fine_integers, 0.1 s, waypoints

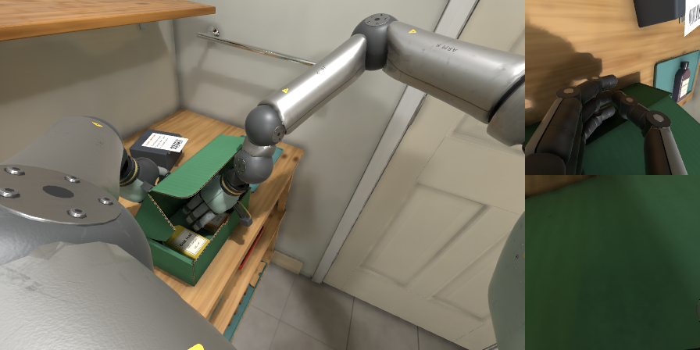R 607 -174 28, 52 4 -85, 8 99 9, 54, tips 0 -35 145, 23 33 146, 0 36 147, -23 27 146. L 706 -138 72, 10 -55 -83, -14 -83 54, 0, tips 0 8 145, 23 -4 146, 0 -7 148, -23 -2 146. Base. Camera 327 171 522, 28 -72 -63, -88 -45 13
60738,-17422,2846,1405,25914,925,5386,0,-3515,14456,2303,3334,14577,0,3641,14654,-2303,2673,14633,70557,-13842,7192,25503,-1471,1804,0,0,771,14479,2303,-360,14592,0,-668,14757,-2303,-238,14596,0,0,0

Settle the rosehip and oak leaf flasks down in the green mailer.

61222,-17512,2730,1379,25789,780,3941,0,-3384,14414,2303,3310,14568,0,3532,14651,-2303,2612,14628,70605,-13859,7115,25483,-1457,1795,0,0,564,14370,2303,-320,14572,0,-343,14631,-2303,-209,14582,2,2,3
